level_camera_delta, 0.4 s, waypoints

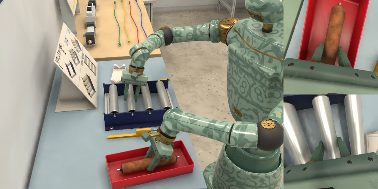R -66 819 1121, -22 94 -27, -96 -25 -11, 37. L 12 854 767, -42 90 -10, -25 -1 97, 37. Camera 879, -1 58 81, 100 2 0

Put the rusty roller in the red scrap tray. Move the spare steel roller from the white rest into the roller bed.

R500502502500500500463 L502502500501500500490
